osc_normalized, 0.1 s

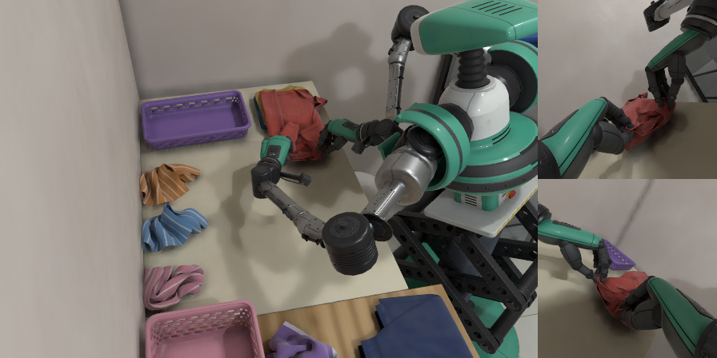R 392 174 815, 39 15 -91, 92 0 40, 0, tips 15 41 125, 20 55 127, 3 53 126, -13 47 122, -28 49 109. L 449 262 813, 27 -59 -76, -46 62 -64, 0, tips 14 -44 122, 21 -56 126, 4 -54 125, -13 -49 122, -28 -51 109. Base. Camera -289 1068 1772, 51 -51 -69, -70 -71 0

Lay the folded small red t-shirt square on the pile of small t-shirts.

[-0.005, 0.003, -0.006, 0.000, 0.000, 0.000, 1.00, 0.000, 0.000, 0.000, 0.000, 0.000, 0.000, 0.000, 0.000, 0.000, 0.000, 0.000, 0.000, 0.000, 0.000, 0.000, 0.000, 0.002, -0.007, 0.000, 0.000, 0.000, 1.00, 0.000, 0.000, 0.000, 0.000, 0.000, 0.000, 0.000, 0.000, 0.000, 0.000, 0.000, 0.000, 0.000, 0.000, 0.000, 0.000, 0.000, 0.000]
